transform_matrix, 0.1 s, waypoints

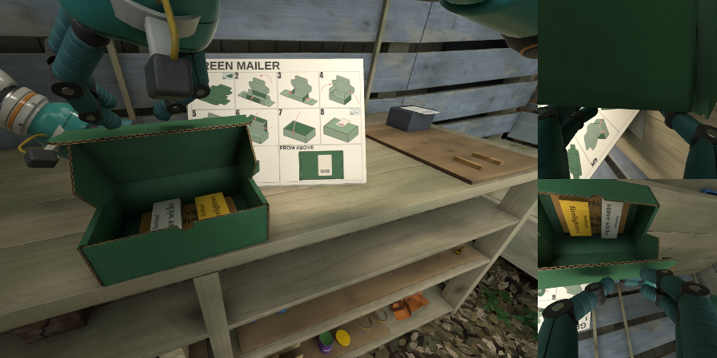R 451 16 1011, 62 33 -71, -28 94 18, 30, tips 0 -24 145, 12 23 147, -12 23 147. L 595 54 883, 6 -75 -66, 28 65 -71, 72, tips 0 45 145, 12 -45 147, -12 -44 147. Base. Head -20 30. Camera 193 -31 1059, 81 -30 -50, -34 -94 0
right matrix: -0.730 -0.282 0.623 0.451 -0.086 0.942 0.325 0.016 -0.678 0.184 -0.712 1.011; gripper: 0.030; thumb: 0.000 -0.024 0.145; index: 0.012 0.023 0.147; middle: -0.012 0.023 0.147
left matrix: -0.960 0.275 0.059 0.595 0.141 0.652 -0.745 0.054 -0.244 -0.707 -0.664 0.883; gripper: 0.072; thumb: 0.000 0.045 0.145; index: 0.012 -0.045 0.147; middle: -0.012 -0.044 0.147
base: 0.000 0.000 0.000
head: -0.349 0.526

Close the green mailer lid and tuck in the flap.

right matrix: -0.745 -0.298 0.596 0.445 -0.019 0.904 0.428 0.059 -0.666 0.307 -0.679 0.996
left matrix: -0.958 0.278 0.063 0.594 0.141 0.654 -0.743 0.054 -0.248 -0.703 -0.666 0.883; thumb: 0.000 0.046 0.145; index: 0.012 -0.043 0.147; middle: -0.012 -0.044 0.146
head: -0.346 0.528
